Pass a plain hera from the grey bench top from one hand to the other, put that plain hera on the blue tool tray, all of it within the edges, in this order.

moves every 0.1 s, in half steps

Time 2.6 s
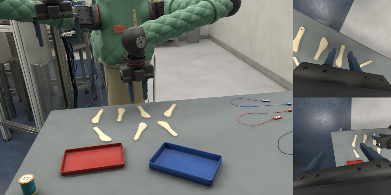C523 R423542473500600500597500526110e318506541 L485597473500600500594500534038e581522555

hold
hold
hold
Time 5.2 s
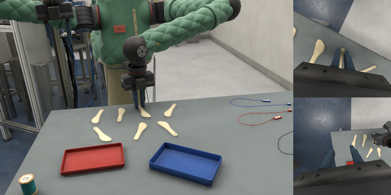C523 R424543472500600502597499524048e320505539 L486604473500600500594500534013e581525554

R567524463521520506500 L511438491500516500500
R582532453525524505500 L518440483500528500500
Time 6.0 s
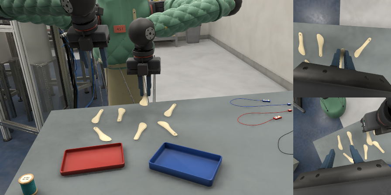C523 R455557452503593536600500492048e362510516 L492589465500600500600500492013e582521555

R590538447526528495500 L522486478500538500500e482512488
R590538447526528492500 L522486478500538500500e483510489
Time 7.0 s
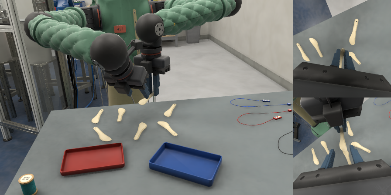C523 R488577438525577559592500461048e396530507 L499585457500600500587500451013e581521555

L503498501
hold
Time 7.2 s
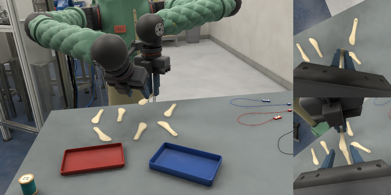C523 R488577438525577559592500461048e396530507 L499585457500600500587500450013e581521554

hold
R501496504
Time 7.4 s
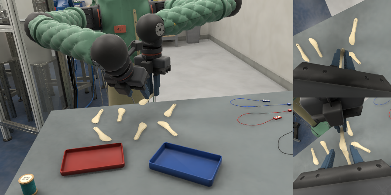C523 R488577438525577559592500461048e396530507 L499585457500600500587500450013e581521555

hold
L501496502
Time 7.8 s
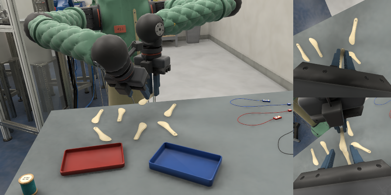C523 R488577438525577559592500461048e395530507 L499585457500600500587500450013e580521554

R517532532
R517530532500498500500
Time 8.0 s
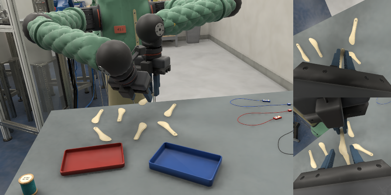C523 R490581441525577559592500462048e394530507 L499585457500600500587500450013e580522554

R512522526
hold
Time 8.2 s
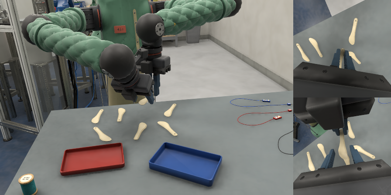C523 R491584444524577560593500462048e393532507 L499585457500600500587500450013e581521555

R502500506
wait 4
R501494504
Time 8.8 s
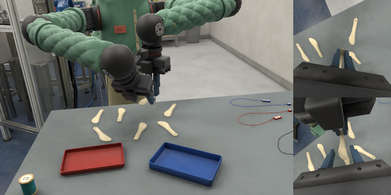C523 R491585444524576560593500462048e393532507 L499585457500600500587500450013e580522554

hold
R502494503
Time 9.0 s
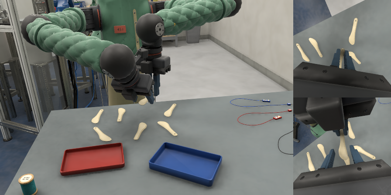C523 R491584444524577560593500462048e392532507 L499585457500600500587500450013e580522554

R502496503
hold
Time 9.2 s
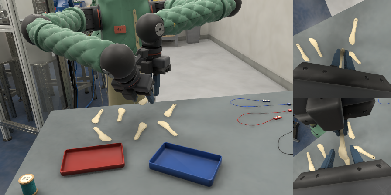C523 R491584444524576560593500462048e393532507 L499585457500600500587500450013e580522554

R501496504500500500460
R501496504500500500460
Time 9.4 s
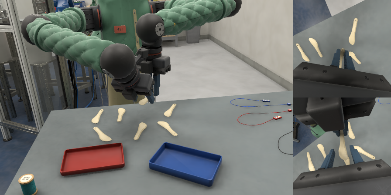C523 R491584444524576560593500462048e393532507 L499585457500600500587500450013e580522554

R499496503500500500460
R501498502500500500473
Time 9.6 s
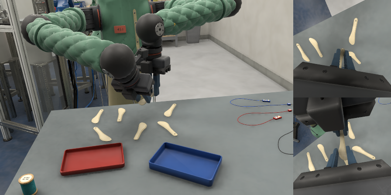C523 R491584444525576560593500462025e392532507 L499585457500600500587500450013e580522554

hold
hold
hold
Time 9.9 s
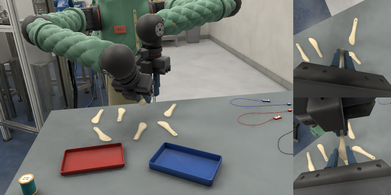C523 R491584444525576560593500462025e393532507 L499585457501600500587500450013e580522554

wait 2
L501496504500500500529
hold
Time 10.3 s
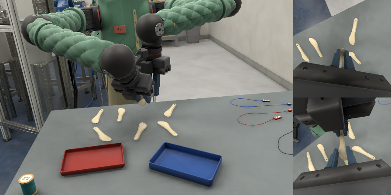C523 R491584444525576560593500462025e393532507 L499585457501600500587500450017e580522554

hold
hold
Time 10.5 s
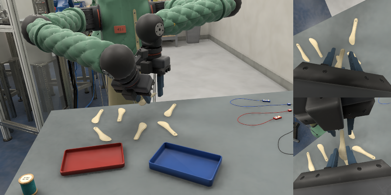C523 R491584444525576560593500462025e393532507 L499585457501600500587500450042e580522554

hold
R501496504
L504488507
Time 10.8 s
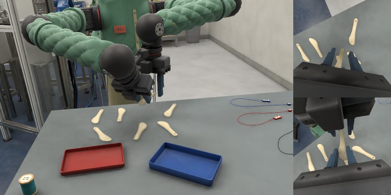C523 R491584444525576560593500462025e393532507 L499585457501600500587500450042e580522554

L508468516e501494502
R503496498500504500500 L515444526e511480509
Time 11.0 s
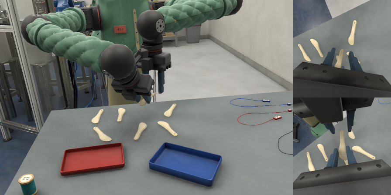C523 R491584444525576560592500462025e393532507 L500582459501600500587500450042e582520555

R508496487500512500500 L523426538e520474516
R512498475498524501500 L525426541e526476521
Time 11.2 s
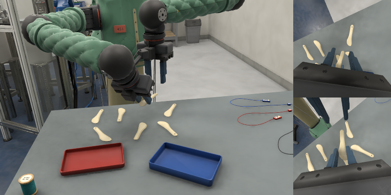C523 R492584442528576558590500457025e393532507 L502574463501600500587499450042e585516558

R517498465498532501500 L520444537e520488516
R518498455500538500500 L514462524e510498508
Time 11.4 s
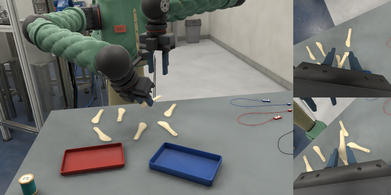C523 R494584438535577554584500446025e393532507 L504569466500600500587499450042e588512561

R519498453500540500500 L506484513e499508498
R518498455500540500500 L502494503e490508492
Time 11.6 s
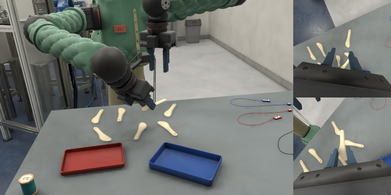C523 R496584433542576549575501434025e394533507 L504568467500600500587500450042e589512561

R519498456497540499500
R519498456497540499500
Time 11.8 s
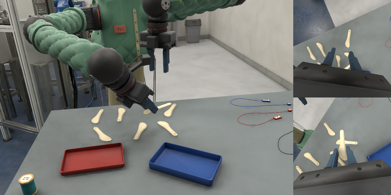C523 R498585427549577542565500424025e394533507 L504568467501600500587500450042e589511562

R519496456499540498500
R519498456500540500500
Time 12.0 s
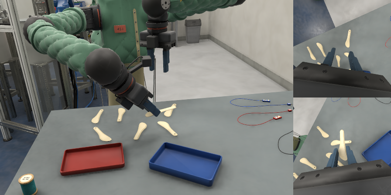C523 R499584424553576537557500418025e394533507 L504568467501600500587500450042e589511562

R518498455500540500500
R519498456498538501500
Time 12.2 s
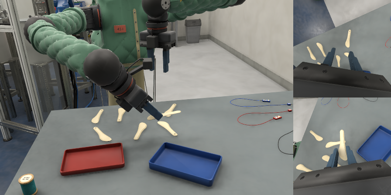C523 R501585419558576529545501411025e395533507 L504568467501600500587500450042e589511561

R519498453498540501500 L502496503
R521496455497540499500
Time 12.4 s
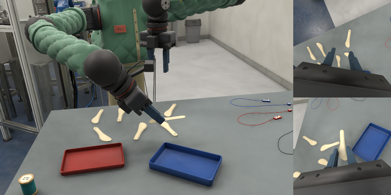C523 R503585412561577518528501404025e396533507 L505568467501600500587500450042e589511562

R521496455497540499500
R519496456500540500500
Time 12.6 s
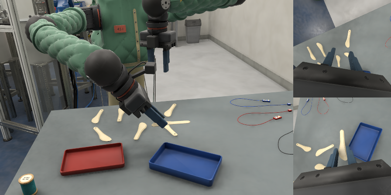C523 R506585407564577509514500401025e396533507 L505568467501600500587500450042e589511562

R519498456500540500500
R518498455498540501500
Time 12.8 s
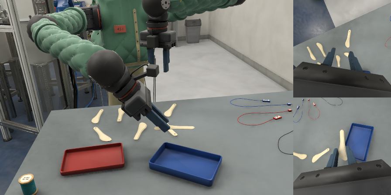C523 R507585403564577503503501400025e398532507 L505568467501600500587500450042e589511562

R518500455498540501500e559504502
R519504456498538501500
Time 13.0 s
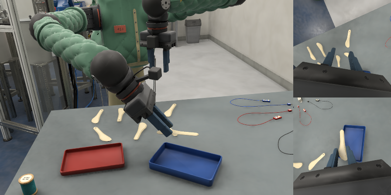C523 R509586397564577491486501401025e400531507 L505568467501600500587500450042e589511562

R519512456497540499500
R514524464498534501500
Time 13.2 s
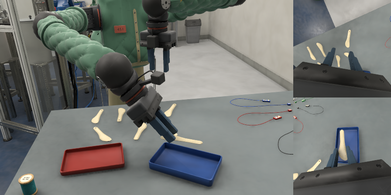C523 R511587393562577485475501403025e404530507 L505568467501600500587500450042e589511562

R510538479498522501500
R504536492500510500500 L499498503
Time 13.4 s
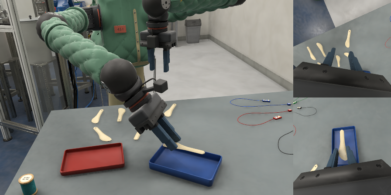C523 R512591390560577479467500406025e407531507 L505568467501600500587500450042e589511562

R500518500
hold
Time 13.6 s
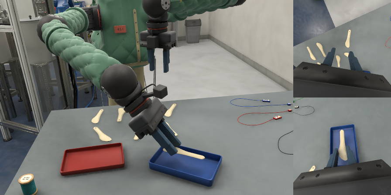C523 R512594390561577478466501406025e407533507 L505568467501600500587500450042e589512562

R499494506498500501500
hold
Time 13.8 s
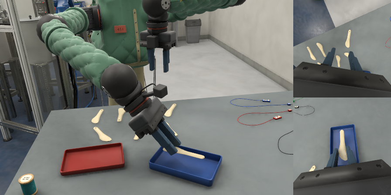C523 R512594390560577478466500406025e407533507 L505568467501600500587500450042e589511562

R501496504
hold
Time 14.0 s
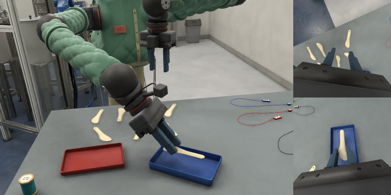C523 R512594390560577478466500406025e407533507 L505568467501600500587500450042e589511562

hold
L498498501
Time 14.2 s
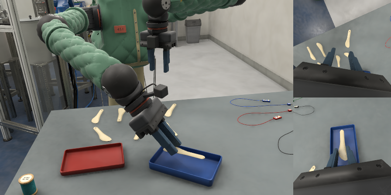C523 R512594390560577478466500406025e407533507 L505568467501600500587500450042e589512562

R499496506
hold
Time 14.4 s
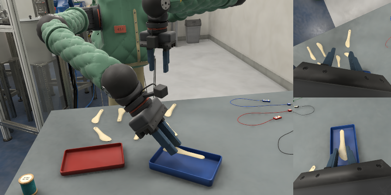C523 R512594390560577478466500406025e407533507 L504568467501600500587500450042e589512561

L499496503
hold
R499498503
R499514503501500502500
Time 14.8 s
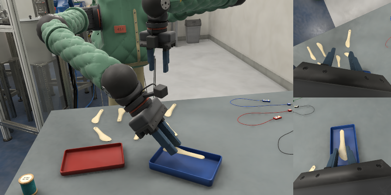C523 R512594390560577478466500406025e407533507 L504568467501600500587500450042e589512561

R499532503501500504500
R499536503501502504500
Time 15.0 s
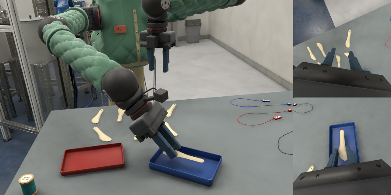C523 R512598390559578479466500406025e408535507 L504568467501600500587500450042e589512561

R499528503501502504500
R498514504
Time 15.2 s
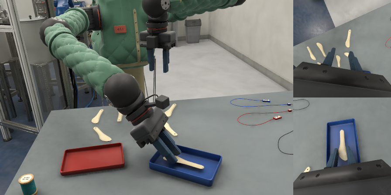C523 R512602390558579478465500406025e409536507 L504568467501600500587500450042e589512561

L499496503
R498496504
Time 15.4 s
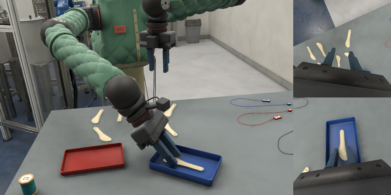C523 R512602390558579478465500406025e409537507 L504568467501600500587500450042e589512561

hold
R499496503500500500519
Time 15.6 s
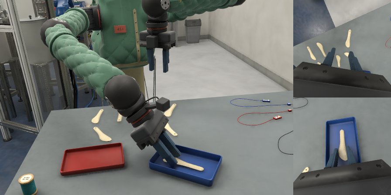C523 R512602390558579478465500406025e409537507 L504568467501600500587500450042e589512561

hold
hold
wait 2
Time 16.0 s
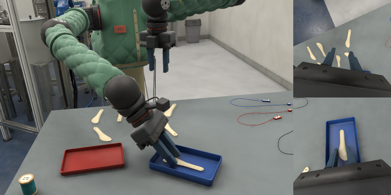C523 R512602390558579479465500406025e410537507 L504568467501600500587500450042e589512561

hold
hold
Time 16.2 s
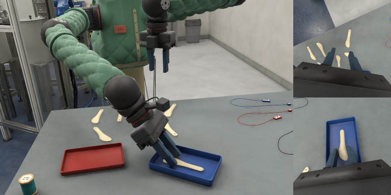C523 R512602390558579479465500406039e410537507 L504568467501600500587500450042e589512561

R501496504
R499494506
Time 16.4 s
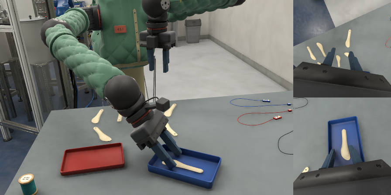C523 R512602389558579479465500406044e410537507 L504568467501600500587500450042e589512561

R494480506
R488460508
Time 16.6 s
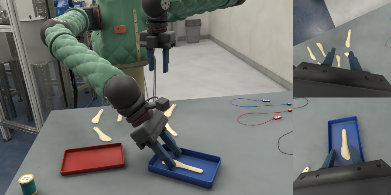C523 R511602390558579479465500406044e409536507 L504568466501600500587500450042e589512561

R481436511
R477422513
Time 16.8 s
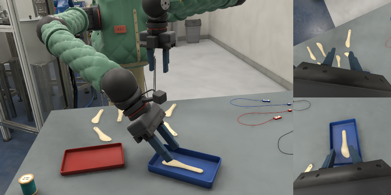C523 R510598390558579479465500406044e405532507 L504568466501600500587500450042e589512561

R474412512
R476418514
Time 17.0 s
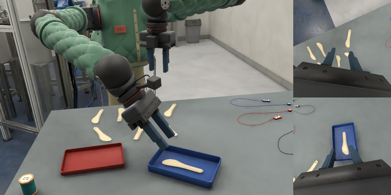C523 R507587391558579478465500406044e401527507 L504568467501600500587500450042e589512561

R481436511e510486501
R486452507e519494499
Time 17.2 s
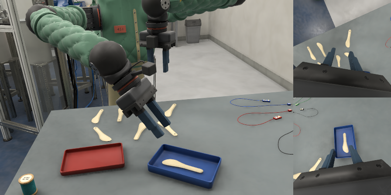C523 R505582392558579478465500406044e398523508 L504568467501600500587500450042e589512561

R494474506
hold
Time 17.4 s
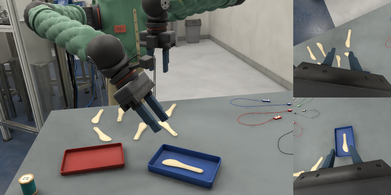C523 R504578392558579478465500406044e397520508 L504568467501600500587500450042e589512561

R501494504
hold
hold
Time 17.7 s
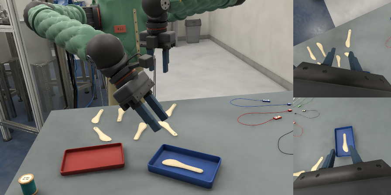C523 R504577392558579479465500406044e397520508 L504568466501600500587500450042e589511561

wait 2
R501494504
hold
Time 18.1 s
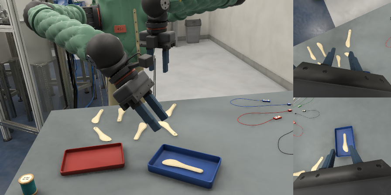C523 R504577393558579479465500406044e397520508 L504568467501600500587500450042e589511561

hold
hold
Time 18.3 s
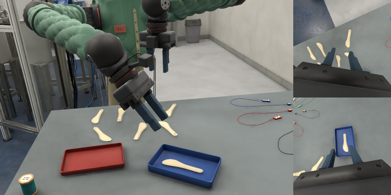C523 R504577393558579479465500406044e397520508 L504568467501600500587500450042e589511561

hold
hold
